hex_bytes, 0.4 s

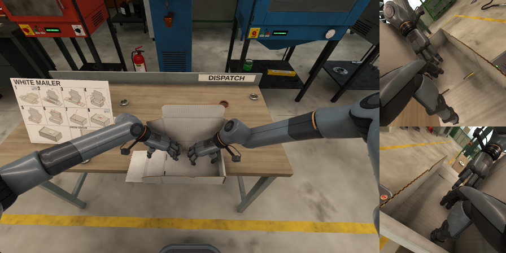R 57 647 350, 0 100 1, -100 0 1, 65, tips 16 4 124, 27 86 124, 6 87 124, -16 88 121. L -115 629 365, 0 100 1, -100 0 0, 96, tips 17 12 122, 29 -105 124, 6 -107 125, -18 -106 121. Base. Head 0 50. Camera 1466, 0 76 65, 100 0 0

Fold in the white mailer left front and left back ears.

800800800800800800533800800800800800800800800800800800800877B3B7E180080080000F800800800800800800800800800800800800800800800800800
